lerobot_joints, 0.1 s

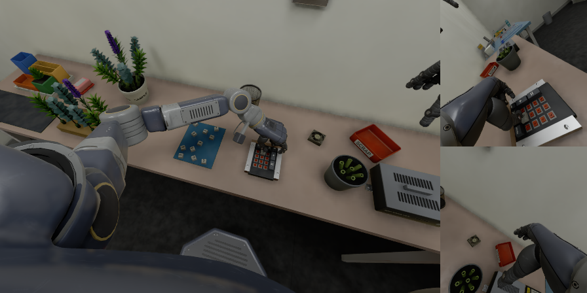R joints 59 81 -52 97 65 -96 25, 514 -313 1165, 0 0 -100, 100 0 0, 96, tips 15 -12 123, 21 106 124, 4 106 125, -13 107 122, -28 104 102. L joints 26 59 -85 78 92 -52 -48, 463 -54 900, 1 -16 -99, -3 99 -16, 18, tips 16 -27 122, 15 -75 125, 6 -43 74, -10 -40 66, -21 -39 59. Torso joints 622. Base. Head 17 59. Camera 94 21 1468, 50 15 -85, 30 -95 0
{"right_j1.pos": 59.2, "right_j2.pos": 80.7, "right_j3.pos": -51.7, "right_j4.pos": 97.3, "right_j5.pos": 64.9, "right_j6.pos": -96.1, "right_j7.pos": 25.1, "right_grip.pos": 100, "right_thumb_x.pos": 14.9, "right_thumb_y.pos": -12.0, "right_thumb_z.pos": 123.1, "right_index_x.pos": 21.1, "right_index_y.pos": 105.6, "right_index_z.pos": 124.2, "right_middle_x.pos": 3.9, "right_middle_y.pos": 106.3, "right_middle_z.pos": 125.3, "right_ring_x.pos": -12.6, "right_ring_y.pos": 106.7, "right_ring_z.pos": 121.6, "right_little_x.pos": -28.2, "right_little_y.pos": 104.3, "right_little_z.pos": 102.2, "left_j1.pos": 25.5, "left_j2.pos": 59.0, "left_j3.pos": -85.5, "left_j4.pos": 78.1, "left_j5.pos": 91.6, "left_j6.pos": -52.3, "left_j7.pos": -48.3, "left_grip.pos": 18, "left_thumb_x.pos": 16.4, "left_thumb_y.pos": -26.6, "left_thumb_z.pos": 122.1, "left_index_x.pos": 15.0, "left_index_y.pos": -75.1, "left_index_z.pos": 125.3, "left_middle_x.pos": 6.1, "left_middle_y.pos": -43.2, "left_middle_z.pos": 73.9, "left_ring_x.pos": -9.7, "left_ring_y.pos": -40.4, "left_ring_z.pos": 66.0, "left_little_x.pos": -21.0, "left_little_y.pos": -39.1, "left_little_z.pos": 59.3, "t1.pos": 622.0, "forward.pos": 0.0, "left.pos": 0.0, "turn_left.pos": 0.0, "pan.pos": 17.3, "tilt.pos": 58.8}

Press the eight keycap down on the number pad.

{"right_j1.pos": 58.9, "right_j2.pos": 80.9, "right_j3.pos": -51.7, "right_j4.pos": 96.7, "right_j5.pos": 64.9, "right_j6.pos": -96.1, "right_j7.pos": 24.9, "right_grip.pos": 100, "right_thumb_x.pos": 14.9, "right_thumb_y.pos": -12.0, "right_thumb_z.pos": 123.1, "right_index_x.pos": 21.1, "right_index_y.pos": 105.6, "right_index_z.pos": 124.3, "right_middle_x.pos": 3.9, "right_middle_y.pos": 106.3, "right_middle_z.pos": 125.3, "right_ring_x.pos": -12.6, "right_ring_y.pos": 106.7, "right_ring_z.pos": 121.6, "right_little_x.pos": -28.2, "right_little_y.pos": 104.3, "right_little_z.pos": 102.2, "left_j1.pos": 25.4, "left_j2.pos": 57.1, "left_j3.pos": -85.9, "left_j4.pos": 76.3, "left_j5.pos": 91.8, "left_j6.pos": -51.5, "left_j7.pos": -51.1, "left_grip.pos": 36, "left_thumb_x.pos": 13.9, "left_thumb_y.pos": -9.1, "left_thumb_z.pos": 125.6, "left_index_x.pos": 14.9, "left_index_y.pos": -75.1, "left_index_z.pos": 125.3, "left_middle_x.pos": 6.0, "left_middle_y.pos": -43.2, "left_middle_z.pos": 74.1, "left_ring_x.pos": -9.7, "left_ring_y.pos": -40.4, "left_ring_z.pos": 66.2, "left_little_x.pos": -21.5, "left_little_y.pos": -39.3, "left_little_z.pos": 59.1, "t1.pos": 620.5, "forward.pos": 0.0, "left.pos": 0.0, "turn_left.pos": 0.0, "pan.pos": 17.3, "tilt.pos": 58.7}
